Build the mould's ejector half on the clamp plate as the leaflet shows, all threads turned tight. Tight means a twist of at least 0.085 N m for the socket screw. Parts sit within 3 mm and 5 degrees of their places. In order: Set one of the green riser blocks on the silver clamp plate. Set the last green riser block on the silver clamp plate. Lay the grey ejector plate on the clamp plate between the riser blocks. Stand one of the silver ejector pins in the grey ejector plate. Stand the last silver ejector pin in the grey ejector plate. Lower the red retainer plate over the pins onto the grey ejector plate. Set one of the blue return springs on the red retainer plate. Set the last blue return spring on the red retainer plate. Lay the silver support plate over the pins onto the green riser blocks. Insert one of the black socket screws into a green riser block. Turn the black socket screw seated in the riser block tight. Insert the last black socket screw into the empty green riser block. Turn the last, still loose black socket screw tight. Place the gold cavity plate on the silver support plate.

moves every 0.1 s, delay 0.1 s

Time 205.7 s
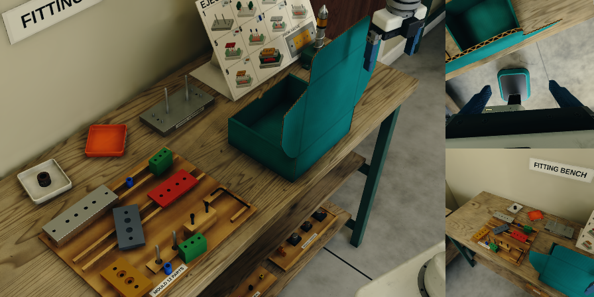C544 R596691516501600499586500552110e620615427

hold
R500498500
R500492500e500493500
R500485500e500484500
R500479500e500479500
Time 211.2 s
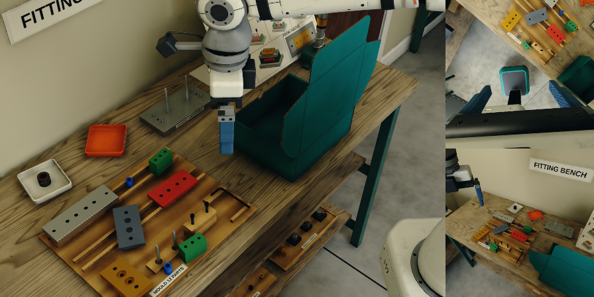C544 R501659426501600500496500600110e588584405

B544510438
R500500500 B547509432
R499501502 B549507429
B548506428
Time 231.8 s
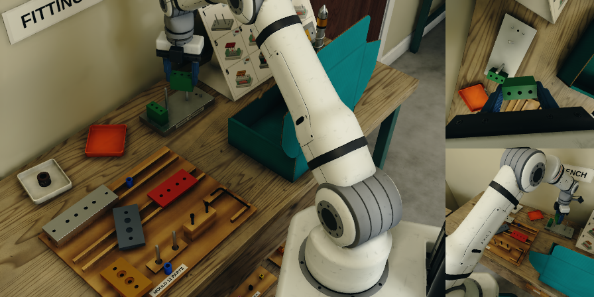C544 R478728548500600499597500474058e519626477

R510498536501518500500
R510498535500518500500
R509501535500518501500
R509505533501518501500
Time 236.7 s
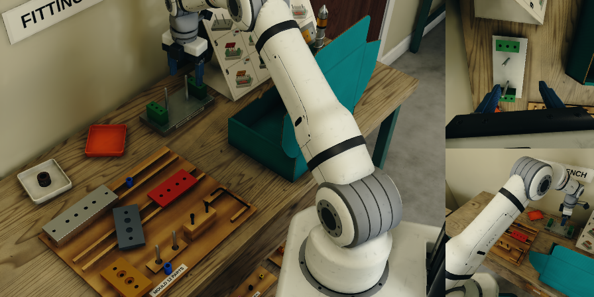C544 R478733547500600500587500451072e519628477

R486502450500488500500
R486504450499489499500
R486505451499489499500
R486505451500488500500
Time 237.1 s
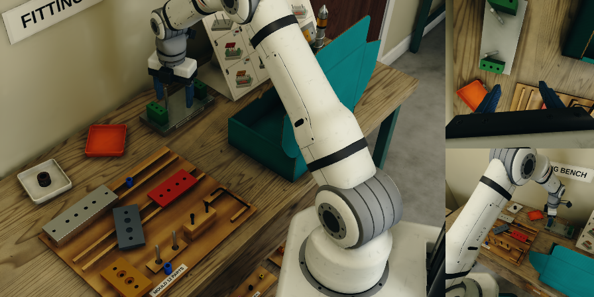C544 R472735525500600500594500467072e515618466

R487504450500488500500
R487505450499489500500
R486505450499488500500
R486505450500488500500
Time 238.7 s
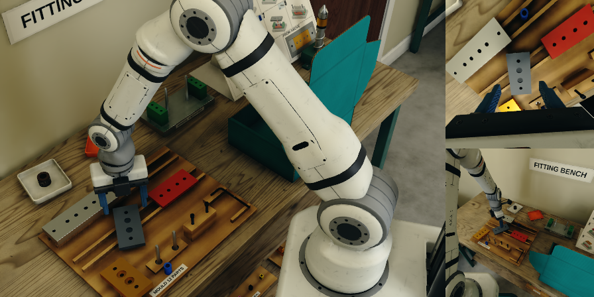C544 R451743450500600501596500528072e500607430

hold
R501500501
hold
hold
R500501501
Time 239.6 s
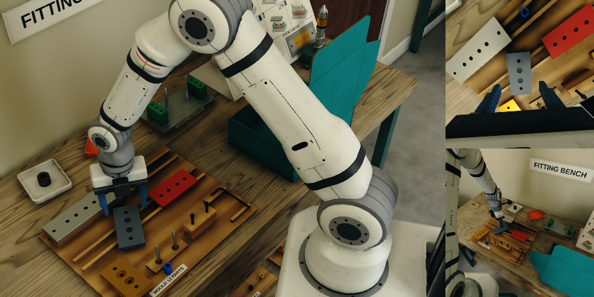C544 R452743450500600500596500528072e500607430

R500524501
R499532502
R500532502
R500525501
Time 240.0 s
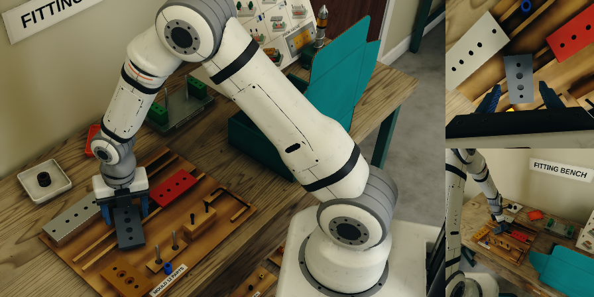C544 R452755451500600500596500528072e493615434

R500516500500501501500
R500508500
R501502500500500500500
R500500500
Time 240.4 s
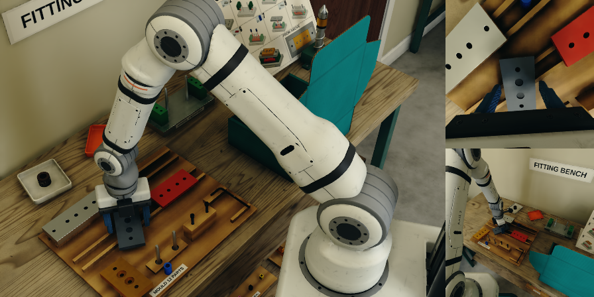C544 R452760451500600500596500527072e490618435

R500500500500500500460
R500500500500500500460
R500500500500500500460
R500499500500500500460
R500499500500500500460
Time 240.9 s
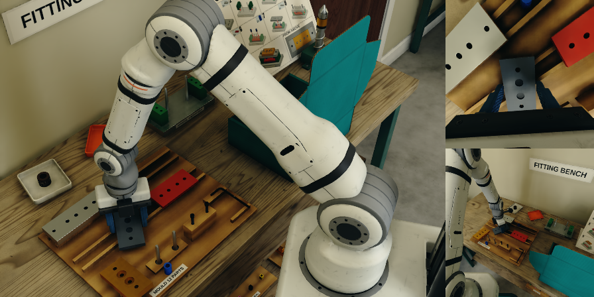C544 R451760451500600500596500527058e490618435

R500499500500500500490
R500499500500500500490
R500499500500500500490
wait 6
R500498499
hold
hold
hold
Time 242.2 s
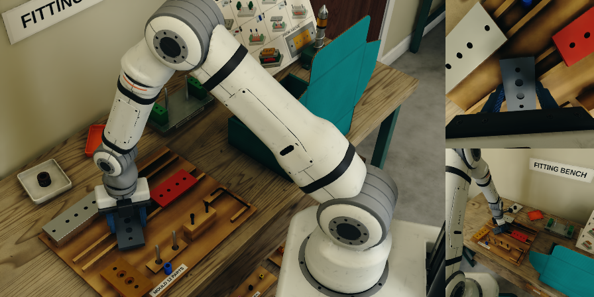C544 R451760451500600500596500527058e490618435

R501487500500502500500
R501475500500504500500
R501460500500507500500
R501449503500510500500
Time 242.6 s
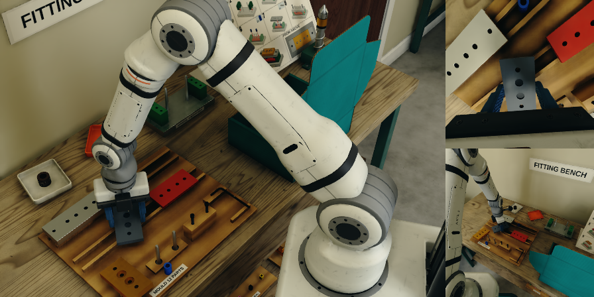C544 R451751451500600500598500521058e496611432

R503450515500511500500
R507459529500512500500
R509476543499513500500
R510489551500512500500
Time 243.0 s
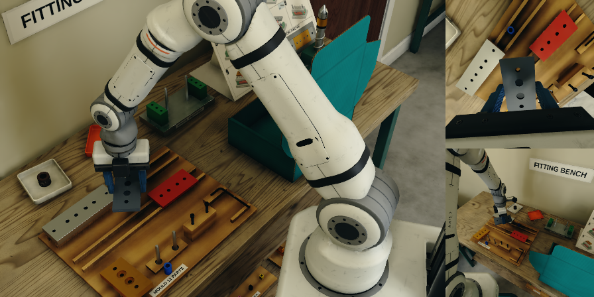C544 R454734463500600500600500503058e507603434

R511496555500512500500
R511497555500512500500
R511497554501512500500
R511497554501512500500
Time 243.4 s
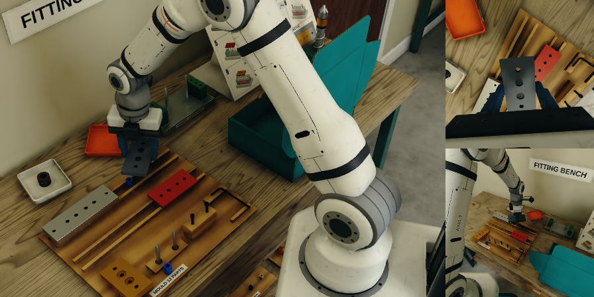C544 R458733486500600499599500484058e509607446

R511497554501512500500
R511497555500512500500
R511497555500512500500
R511497554501512500500
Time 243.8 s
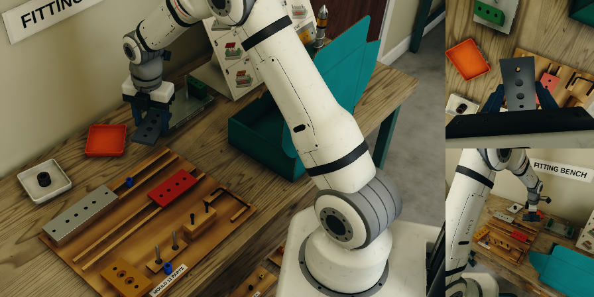C544 R463732510500600499594500466058e511613458

R511497554501512500500
R511497554500512500500
R511497554500512500500
R511497554501512500500
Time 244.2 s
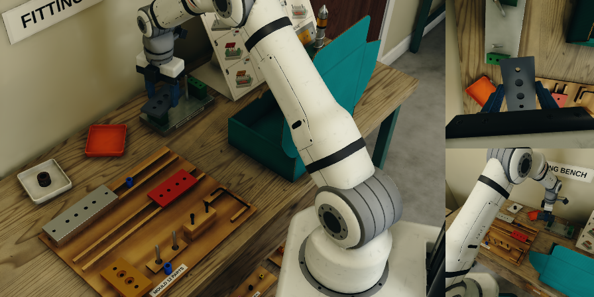C544 R467732534500600499586499450058e514623470

R511498554501512501500
R510501551501512501500
R508508538500510500500
R505514522500507500500
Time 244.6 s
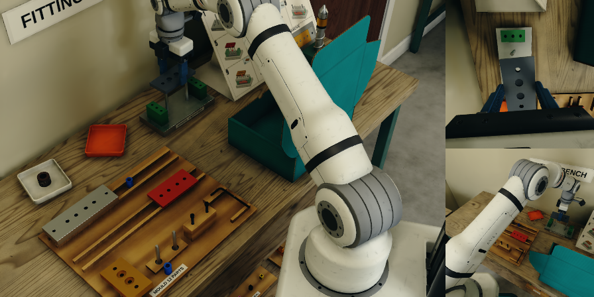C544 R471734555500600499576500435058e515637482

R502510509501504500500
hold
hold
hold
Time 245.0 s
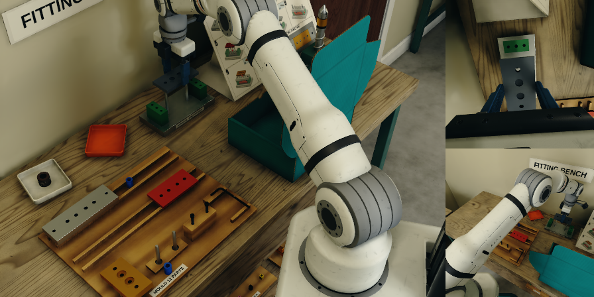C544 R472737558500600500574500433058e515641484

R500498500
R500499500
R500500500
R500501501
R500501501
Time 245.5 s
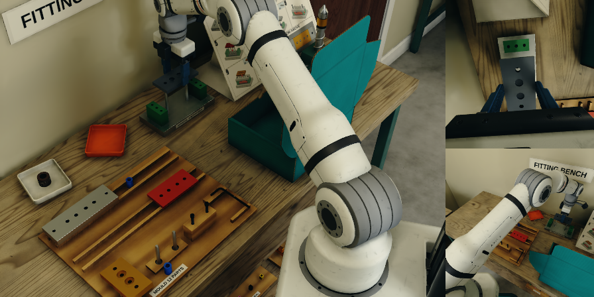C544 R472737558500600500574500433058e515641484

R501501500
R501501499
R501502499
R500503500
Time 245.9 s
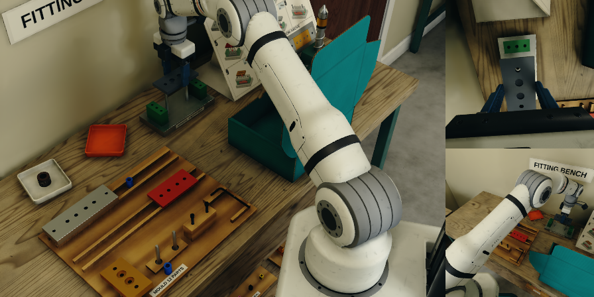C544 R472739558500600500574500433058e515642484

R500502500
R500502499
hold
hold
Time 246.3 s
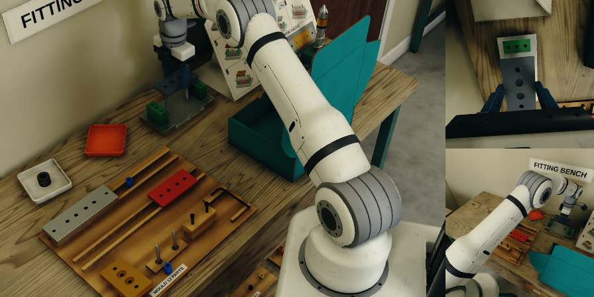C544 R472741558500600500574500433058e515643485

hold
hold
R501506500
R501515500
R500521500499500500500
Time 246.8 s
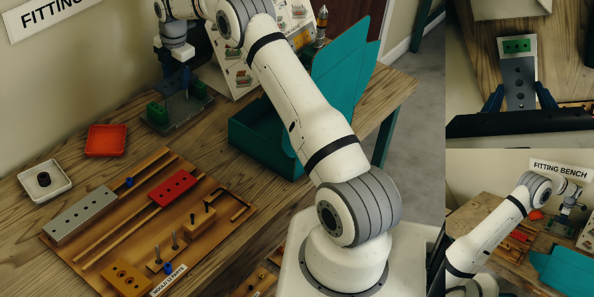C544 R472743558500600500574500433058e514645485

R500522499
R500522500
R500521500
R500519500
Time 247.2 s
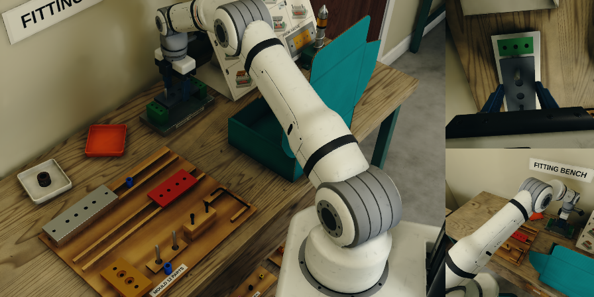C544 R472753558500600499574500433058e513652487

R500517500
R500512499
R500508499
R500503500
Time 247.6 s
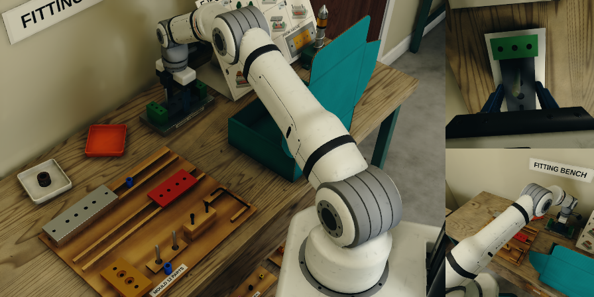C544 R472761558500600499574500433058e512655488

hold
hold
R500499500
hold
hold
hold
R500498500
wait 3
R500500500500500500511
hold
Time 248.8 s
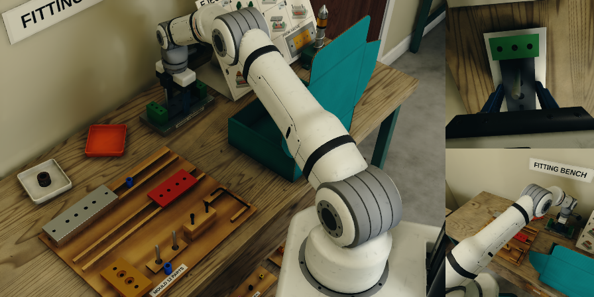C544 R472761558500600500574500433058e512656488

hold
hold
R501498499
R501489499
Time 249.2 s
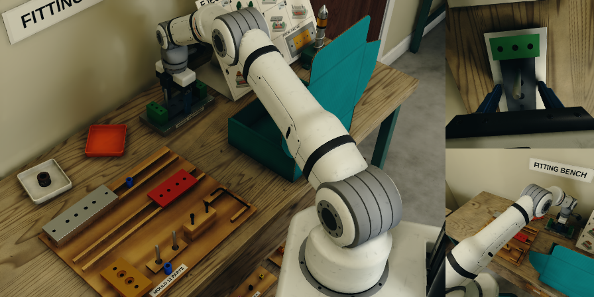C544 R471761558500600500574500433069e512655488

R501478500
R500463500
R500452498500500500460
R501449491500500500460
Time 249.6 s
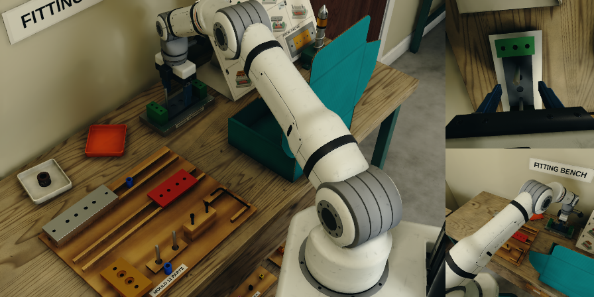C544 R472749558500600500574500433069e514646486

R502456480500500500460
R502472464500500500463
R502488450
R503497444
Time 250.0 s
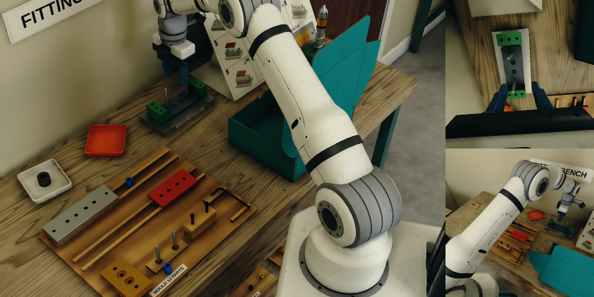C544 R472733547500600500574500433037e516627475

R503500444
R503502445
R503503445
R503504445
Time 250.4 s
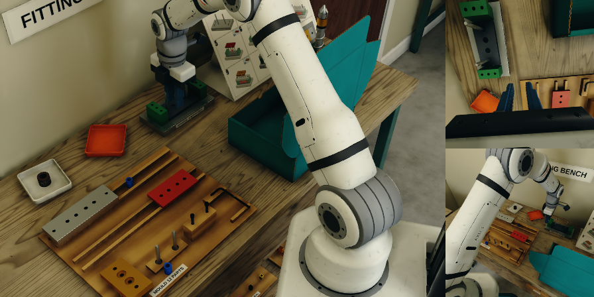C544 R474734522500600501574501433022e517613463

R503505445
R503506445
R502506445
R502505445
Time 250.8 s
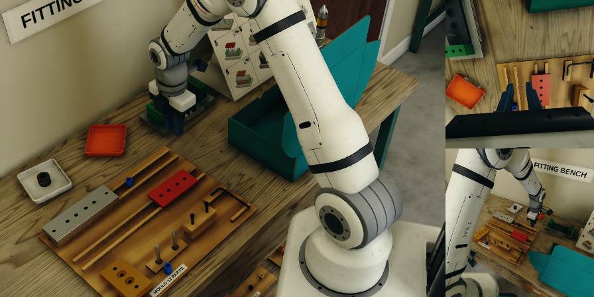C544 R475736498500600501574501433022e517605451

R503505444
R503506444
R503506445
R502505445
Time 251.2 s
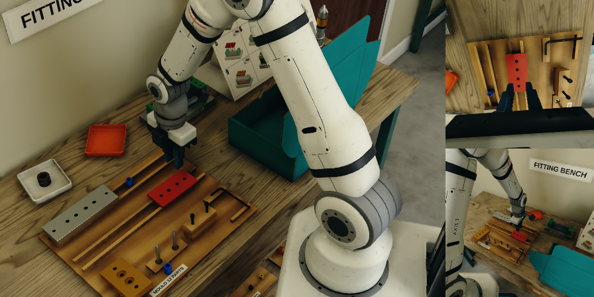C544 R477738474500600501574501433022e516600440

R502505445
R503506445
R503506447
R502504457499500500500
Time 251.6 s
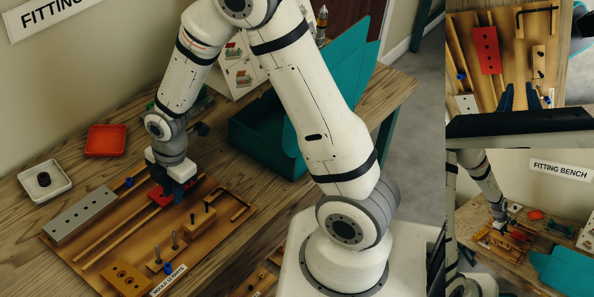C544 R478741449500600501574501433022e514597429

R501503469
R501502485
R500500496
hold
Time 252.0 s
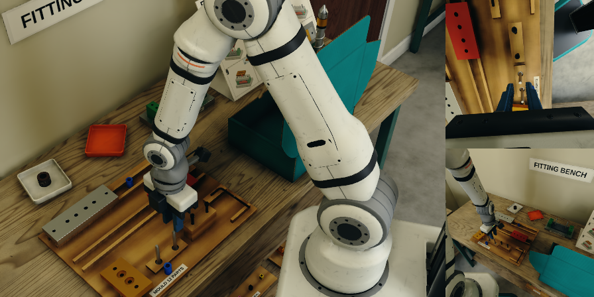C544 R479742438500600500574500433022e513597425

hold
hold
hold
R500501500
hold
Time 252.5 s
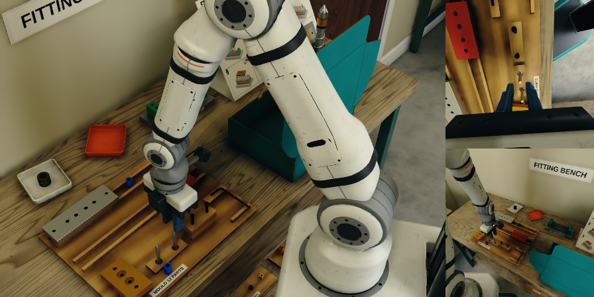C544 R479742439500600500574500433022e512597425

hold
R500501500
R500507500
R499514499
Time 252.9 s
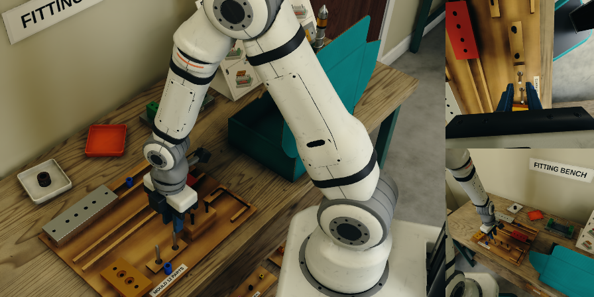C544 R479743438500600500574500433022e511598425

R499517499
R500516500
R500513500
R500510500
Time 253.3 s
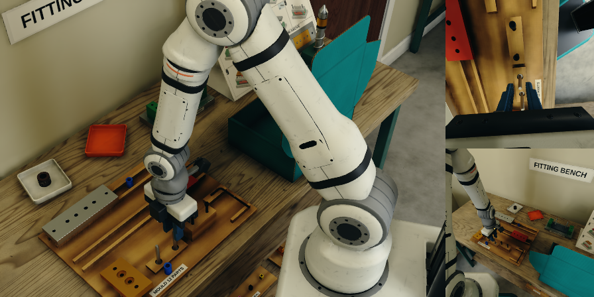C544 R479750438500600500574500433022e505602428

R500506500
hold
hold
R500499500500500500478
hold
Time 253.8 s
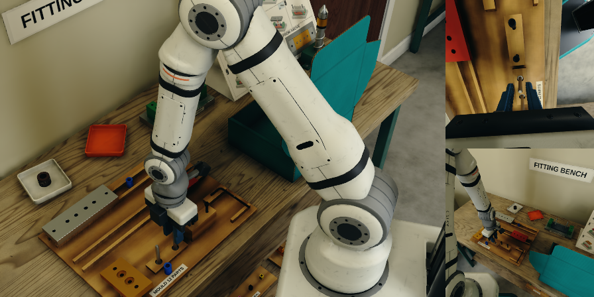C544 R479752438500600500574500433022e504603428

R500500500
hold
hold
hold
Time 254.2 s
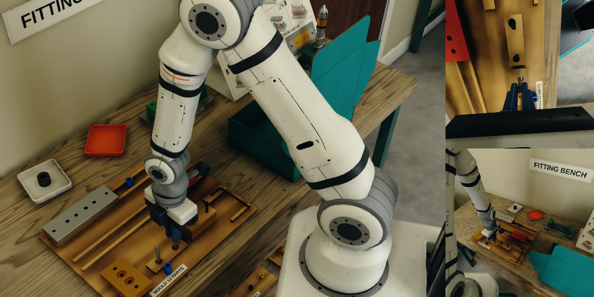C544 R479752438500600500574500433007e504603428

hold
hold
R500491500
R500481500
R501468500
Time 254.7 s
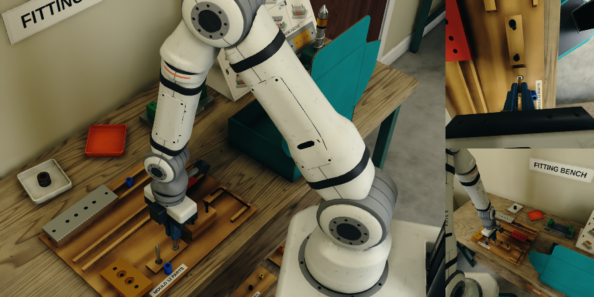C544 R478748438500600500574500433006e507601427

R501458501
R501451504
R500452511
R499464527
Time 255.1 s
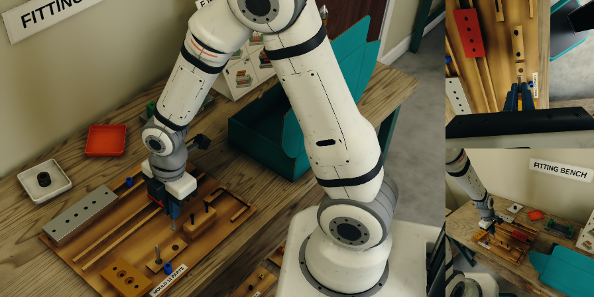C544 R479728441500600500574500433006e525590421

R499479543
R498491552
R498497554
R499499553
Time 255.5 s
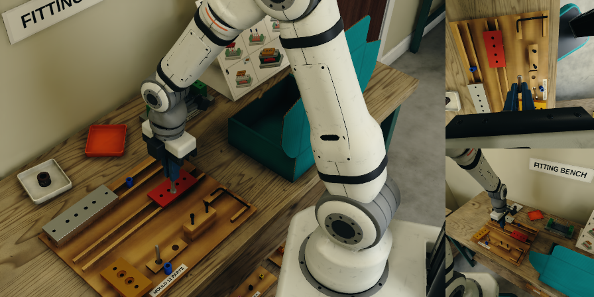C544 R478722461500600499574500433006e527591428

R499499553
R498500554
R498500554
R498499553
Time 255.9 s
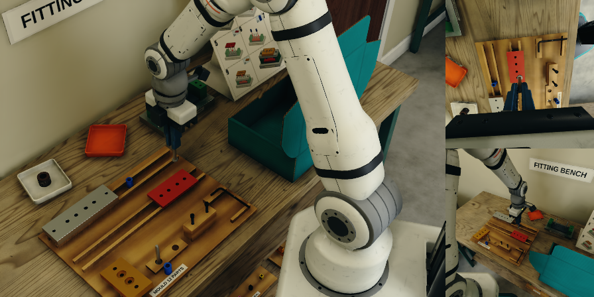C544 R477722485500600499574499433006e524596440

R499499553
R499499553
R498499553
R498499553
